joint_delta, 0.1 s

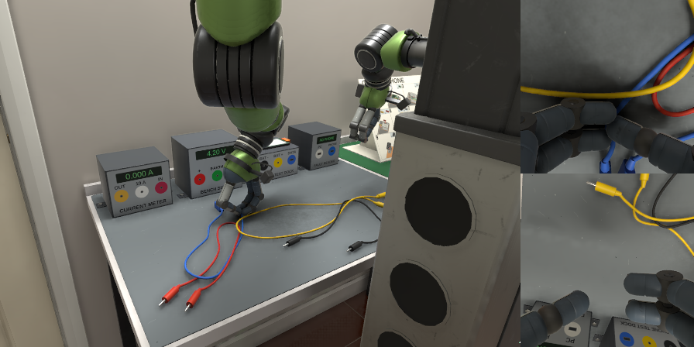R joints -1 -31 124 -36 -72 -104, 316 -270 142, 12 6 -99, -39 92 0, 26, tips 0 -22 129, 12 21 130, -12 21 130. L joints -39 2 72 -27 -108 -40, 348 69 3, -1 5 -100, -20 98 6, 0, tips 0 8 129, 12 -2 130, -12 -4 130. Torso joints 825. Base. Camera -267 402 392, 78 -49 -38, -53 -85 1

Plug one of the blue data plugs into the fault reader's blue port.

R500500500500501500501t500500500i500500500m500500500 L443521482484517471500t500493496i500506497m500505497 B500500500
